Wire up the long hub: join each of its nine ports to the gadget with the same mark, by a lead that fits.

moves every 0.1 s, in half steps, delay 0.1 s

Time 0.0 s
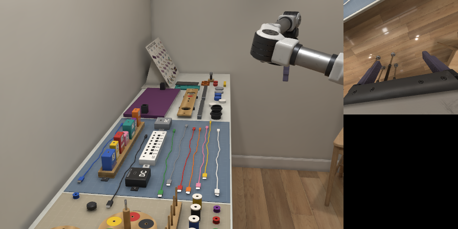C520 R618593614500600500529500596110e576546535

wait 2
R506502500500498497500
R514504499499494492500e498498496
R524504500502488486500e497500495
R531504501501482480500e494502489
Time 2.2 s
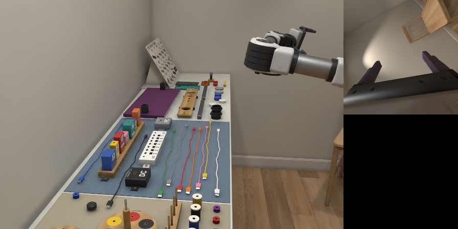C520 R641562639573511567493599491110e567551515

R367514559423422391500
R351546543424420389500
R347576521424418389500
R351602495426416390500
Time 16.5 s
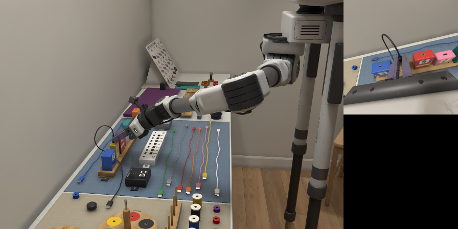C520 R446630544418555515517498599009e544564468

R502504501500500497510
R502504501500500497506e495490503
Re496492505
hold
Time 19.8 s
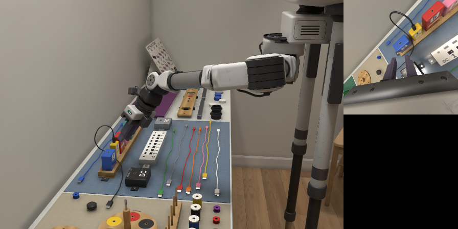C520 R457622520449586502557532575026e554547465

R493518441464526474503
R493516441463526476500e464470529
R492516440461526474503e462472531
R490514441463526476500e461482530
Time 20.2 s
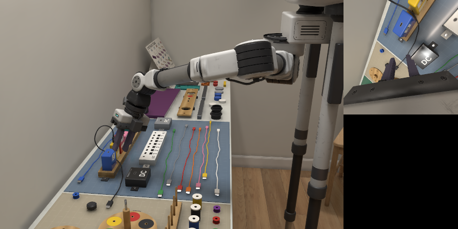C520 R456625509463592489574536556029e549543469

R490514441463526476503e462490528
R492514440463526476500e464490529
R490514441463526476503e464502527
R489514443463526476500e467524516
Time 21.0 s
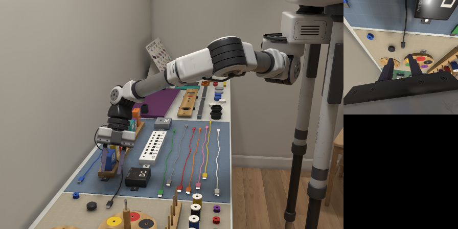C520 R452632485486585449598520505038e534544479

R494540476470520479500
R496536486475516483500e473534519
R498526490481512489500e485540505
R500516494491508495500e496522499
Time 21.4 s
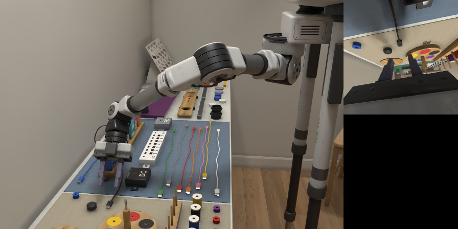C520 R451641479489572432599502486038e526552484

Re498508499
R499500502500500500500
hold
hold
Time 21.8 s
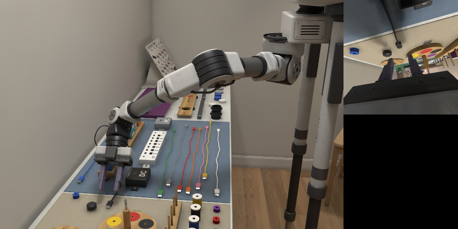C520 R451642478489571430599500484038e526553484

R503512500500500500484
R503526500
R501534498500498500500
R501534498
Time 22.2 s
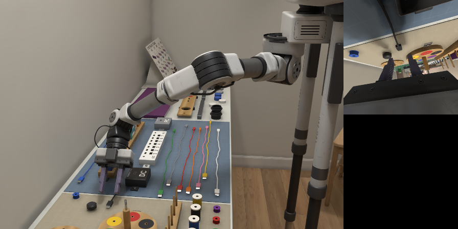C520 R451646478489571430599500484023e525556485

R503528500
R502522501
R500518500
R500516500
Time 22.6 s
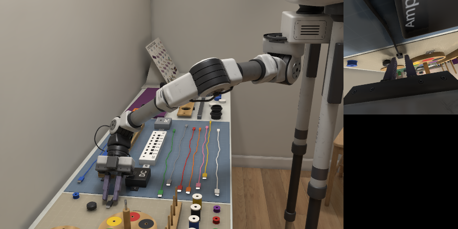C520 R452651478489571430599500485022e525559485

R500510500
hold
hold
R500508500502500501478
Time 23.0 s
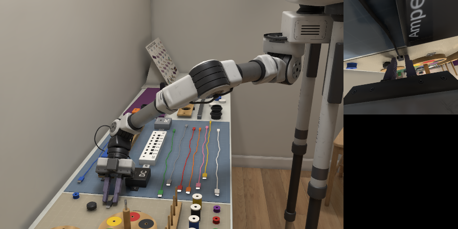C520 R452652478489570430599500485022e524560485

hold
R500508500501500498500
hold
hold
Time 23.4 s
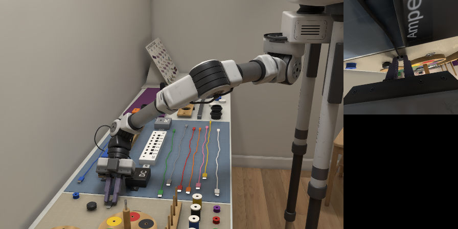C520 R452652478489570430599500485015e524560485

hold
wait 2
R500486503507496504500e508482494
R502464507515490510500
R505432510521482516500
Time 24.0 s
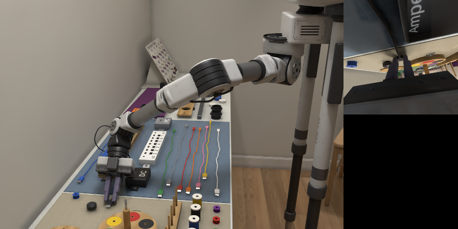C520 R452650479489572432599503487014e525559485

R509416514527478518500
R514410520530474521500e547448467
R518416531531472522500e548454470
R524430545533472523500e550462470
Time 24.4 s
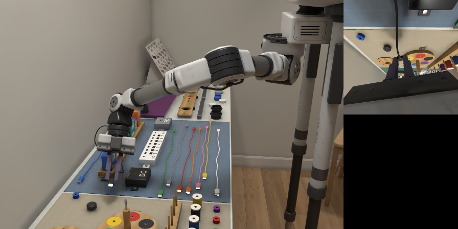C520 R454633483488583445598518506014e534549478

R532448557534472522500
R537462567534472522500
R540472572533470523500
R541474575534470525500e545500473
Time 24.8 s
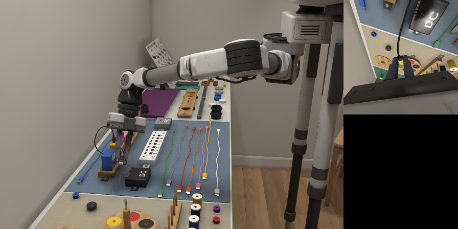C520 R461622495482591464590530532014e544544472

R539474577536472523500e542502476
R537478577534472522500e538506477
R532486579533472523500e531516479
R524496582533472523500e520526483
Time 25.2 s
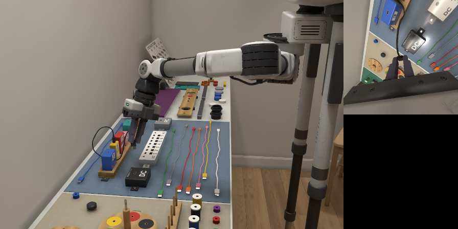C520 R469617512471594482574534558014e553544466

R517504584536472523500e512536486
R510512586534472525500
R507518586533472523500
R506522587533472523500
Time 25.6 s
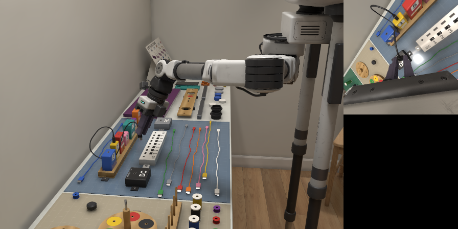C520 R472618530456590497554529579014e556551463

R505524586534472525500
R504528578534472525500
R503536566533472523500e486586507
R505546546528476519500
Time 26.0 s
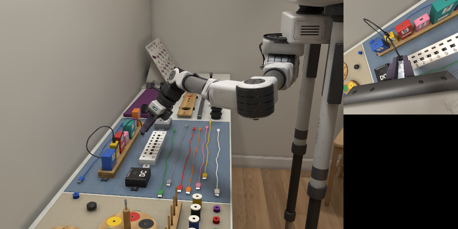C520 R473623547441580507532515594014e552567464

R505552525525480517500
R503552508519484514500
R503546503515486510500
R501528498508492507500
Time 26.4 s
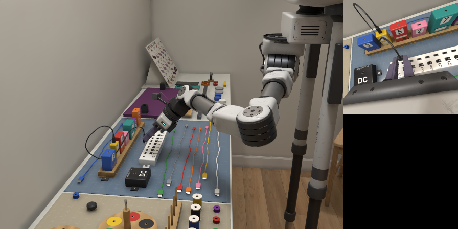C520 R474634552430571511517502598014e554586465

hold
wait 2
R500500500
R500502500
R502510501
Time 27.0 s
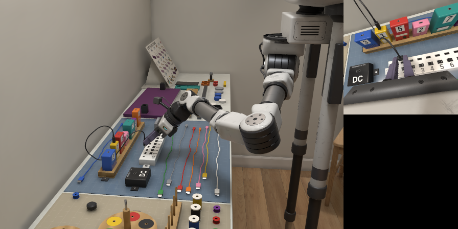C520 R474637552429569511515500599014e557592465

R502520501503500500500e506506500
R501524498
R501522498502500501500
R500518500
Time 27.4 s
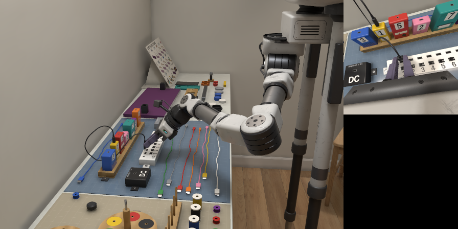C520 R474640552429569511515499599014e557593465

R500518500
R500520500
R500522500500500497500
R499528502
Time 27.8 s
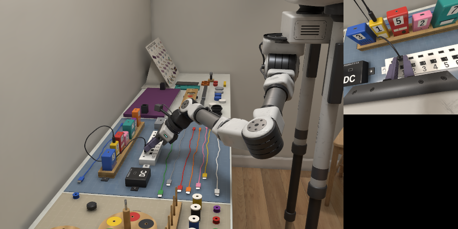C520 R474643552428568511515499599014e559596466

R499530502
R500528500
R500526500
R500514500
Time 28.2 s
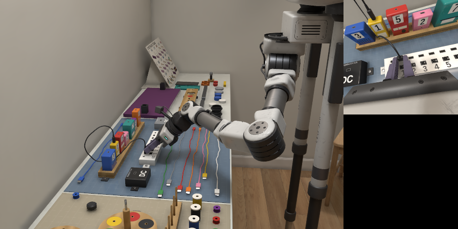C520 R474645552427567512515499599014e560598466

R500504500500500494500
R500500500
hold
hold
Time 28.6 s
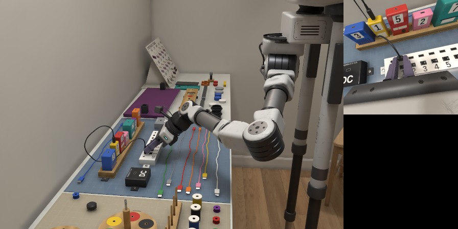C520 R474645552428568512515499599014e559597466

R502500501500500500510
R502500501500500500506
hold
hold
hold
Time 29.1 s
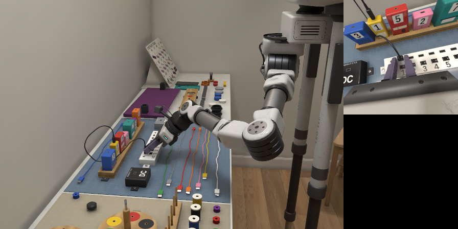C520 R474645552428569512515499599024e559597466

hold
hold
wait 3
R514488496
R528472495501500498500e510476488
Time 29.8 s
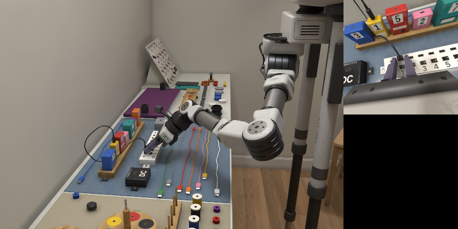C520 R475644552428569512515499599020e560596466

R534454498502496494500
R533442505508490488500
R527424518516482479500
R518412534521476473500e439476521
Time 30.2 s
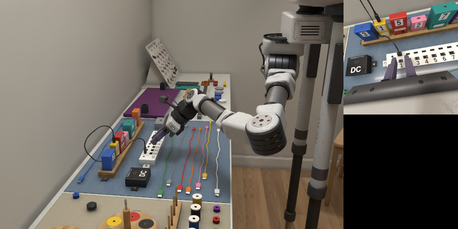C520 R481634552432572511510494599020e560592464

R501426554523472467500e408482542
R484450571525470466503e392496563
R465476586525470466500e389510581
R451492596525470466504e397510588
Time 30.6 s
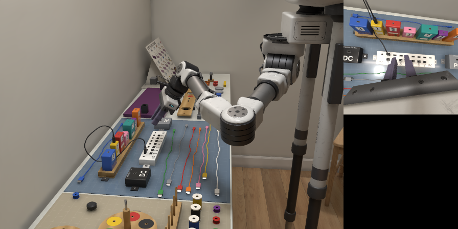C520 R480620565448585513486477596020e543589472

R446498599527470465500e410512594
R446498599526470467506e423512595
R446498599526470467500e433512595
R445498600526470467500e441508595
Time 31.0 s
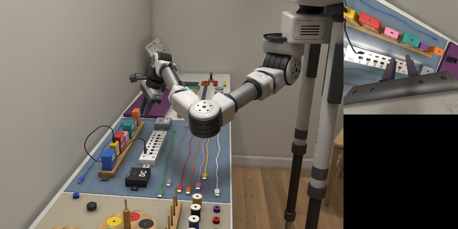C520 R469619586468592520458467584026e523591492

R445498600526470467500e450506594
R445496600526470467503e458502594
R443496599526470467500e464498593
R442496600526470467500
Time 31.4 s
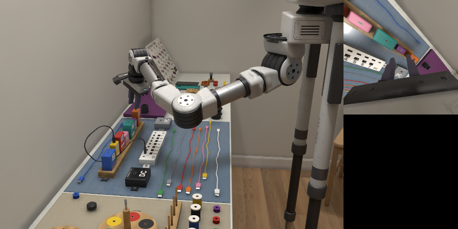C520 R457618607486593533432467565029e511592512

R442496600526470470500
R446500596526470470503
R452518583526470470500
R459538565525470469500
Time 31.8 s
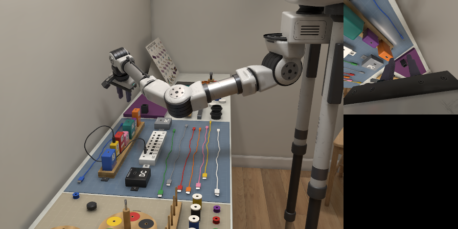C520 R446618628500587549413476543032e505591534

R470554543522472472500
R482562524520476477500e511536518
R487566512516480482500e515536505
R491564508514482483500e515536505
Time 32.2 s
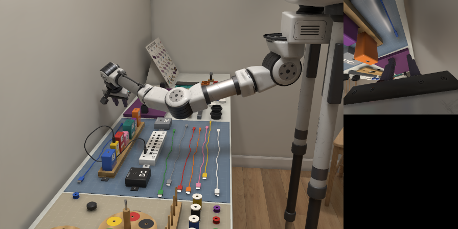C520 R441630637507578562403490522032e506596544

R493558508514484483500
R493550508512486486500
R496530505507492492500
hold
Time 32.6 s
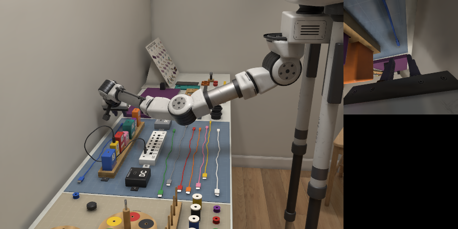C520 R439642638508571570401500511032e509603546

hold
hold
R498516499500502500482
R498530499
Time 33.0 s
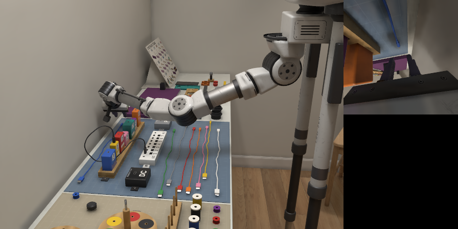C520 R439642638508571570401500511032e510604547

R500536500500504500500
R498534499
R500530500500502500500
R500524500
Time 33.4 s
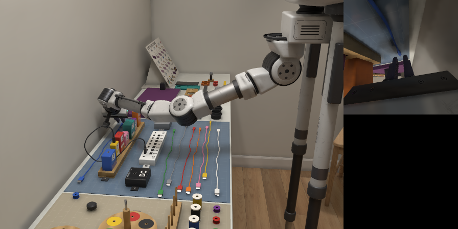C520 R439649638509571570401500513014e510605549

R500520500
R500518500
hold
R500510500
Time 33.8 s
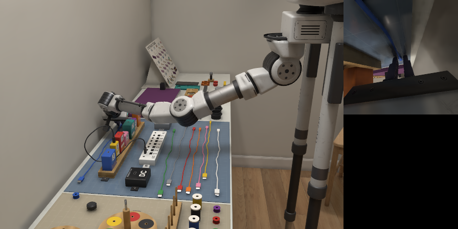C520 R439653638510570570401500513014e511606551

hold
R500510500497500500485
hold
hold
hold
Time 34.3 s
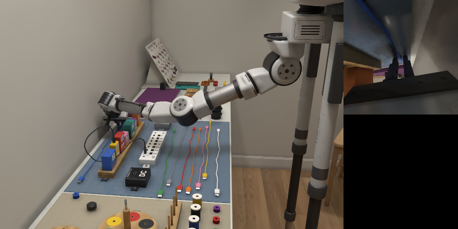C520 R439653638510571570401500514009e511606551

hold
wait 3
R501492508495504506500
R506470518491510513500
R509444532486518519500e484462510
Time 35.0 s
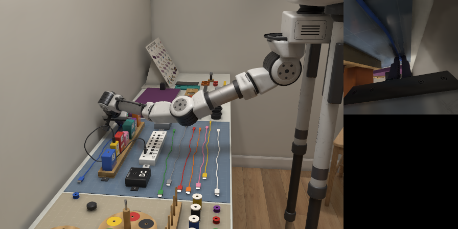C520 R439652638509572569401499515007e510606551

R511430542482522524500e480446520
R515430556479524527500
R517440563478526531500
R519446567477530533500
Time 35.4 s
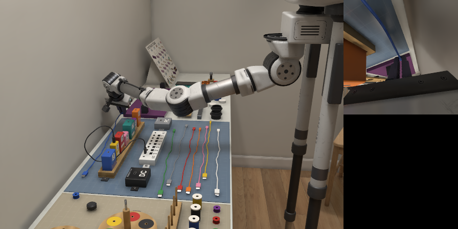C520 R442638649505582556407484533007e506593558

R520452562475530534500
R520456544475528534500
R519458521477528533500
R519458490477528533500
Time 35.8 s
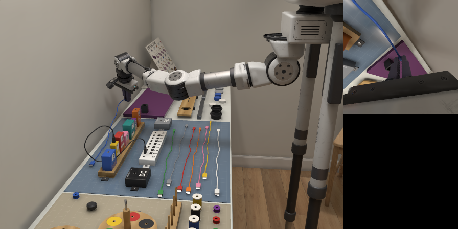C520 R446627660494591540423470556007e506583567

R522458466477528533500e484474460
R522460445475528531500e484474439
R522460435475528531500e485472432
R520466428475528531500e489474424
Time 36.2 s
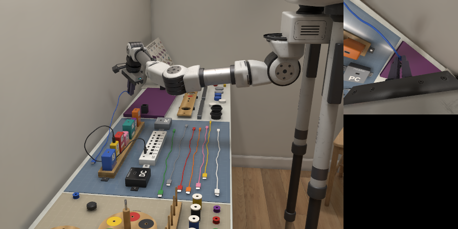C520 R450618652478594527445465576007e503578555

R519470424475528531500
R516478421475528531500
R511486420475528531500
R507496419475528531500e504480419
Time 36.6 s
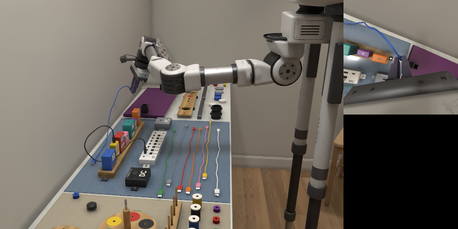C520 R455613636460590516470470591007e502574539

R504504416475528531500e508480417
R503510418475528531500e513484418
R503516423475528531500e516486424
R503528442478526528500
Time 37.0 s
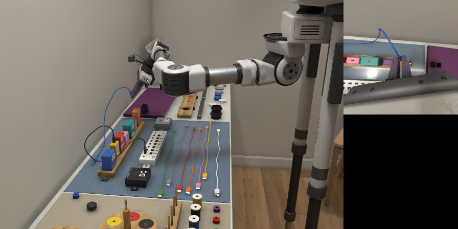C520 R456613621444582511493482598007e504571525

R503538460481522525500
R504544480484518521500
R504544493490512515500
R502528501493506508500
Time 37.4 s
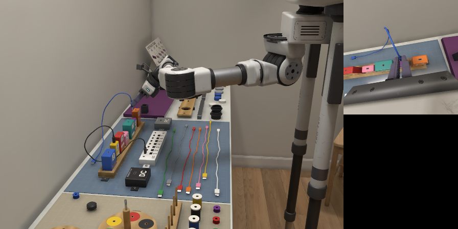C520 R456620611431572511512497599007e506571516

R502510501497502503500
R500500500e500492497
hold
hold
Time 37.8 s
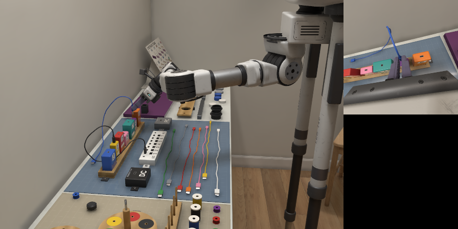C520 R457624611429569511515500599007e506572516

hold
R499512502500500503500
R499524502
R499526502500500503500
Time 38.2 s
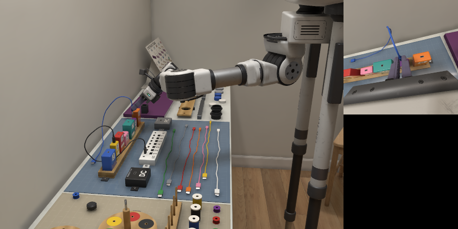C520 R457625611428569511515500599007e506573516

R500522500
R502520501
R500520500
R500524500e500510503
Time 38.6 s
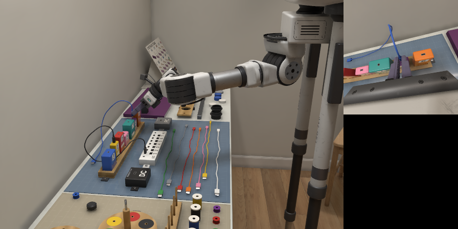C520 R456630612428568511515500599007e506576516

R500530500500500497500e500510503
R499534502e500512503
R499540502500500494500e500516506
R497536500
